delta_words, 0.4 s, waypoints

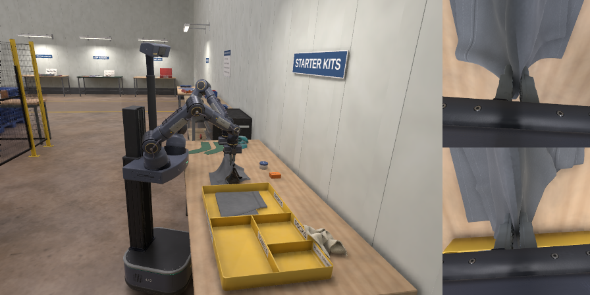R 83 626 1652, 0 100 0, 98 0 18, 8. L 50 624 1836, 0 100 0, -98 0 -18, 8. Base. Camera 1594, 1 30 95, 100 -2 0

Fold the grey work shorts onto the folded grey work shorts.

R left 1 up 46 near 3 cw 2 close 3 L right 3 up 52 near 2 cw 2 close 3 B500500500
